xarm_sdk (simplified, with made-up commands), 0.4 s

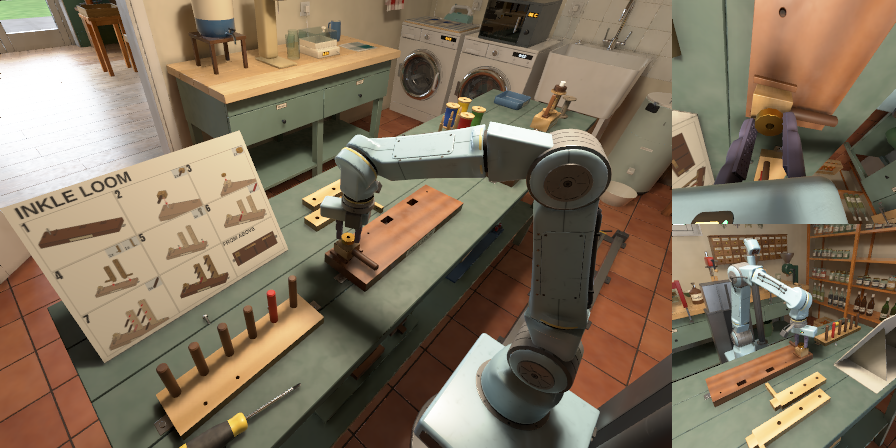R 487 122 84, -1 -1 -100, -88 -47 2, 31. Camera 139 576 601, 51 -57 -65, -72 -70 5
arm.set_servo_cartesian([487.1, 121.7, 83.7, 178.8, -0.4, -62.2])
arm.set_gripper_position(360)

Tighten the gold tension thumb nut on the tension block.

arm.set_servo_cartesian([486.0, 134.0, 84.7, 179.5, -0.9, -108.2])
arm.set_gripper_position(4)
